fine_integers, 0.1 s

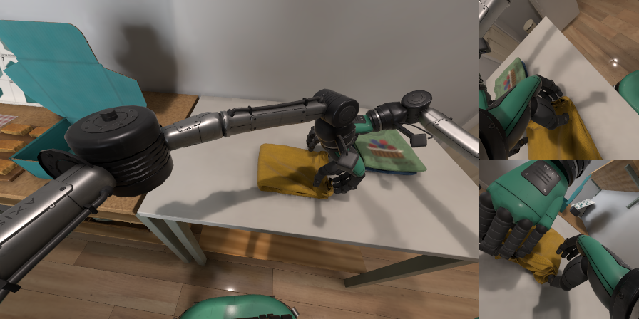R 527 -281 50, 6 31 -95, 19 93 32, 50, tips 15 14 124, 21 79 125, 4 79 125, -12 79 121, -28 82 109. L 404 -254 45, 3 17 -99, 21 96 17, 40, tips 15 -19 124, 21 -74 125, 4 -74 125, -13 -75 122, -27 -77 109. Base. Camera 175 -6 421, 66 -5 -75, -6 -100 1
52709,-28137,5029,3149,30572,4989,5036,1511,1394,12432,2127,7931,12504,358,7930,12523,-1205,7944,12140,-2799,8157,10922,40443,-25403,4523,3379,30978,2660,3995,1496,-1931,12418,2115,-7434,12548,403,-7418,12533,-1267,-7518,12195,-2730,-7674,10909,0,0,0

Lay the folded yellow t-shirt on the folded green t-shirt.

52729,-28020,4998,3163,30649,4728,4842,1505,1701,12432,2128,7735,12502,360,7733,12521,-1203,7748,12138,-2795,7911,10921,40492,-25440,4546,3389,31036,2390,4015,1463,-1836,12403,2090,-7469,12528,407,-7454,12509,-1284,-7481,12212,-2732,-7595,10962,0,-1,5
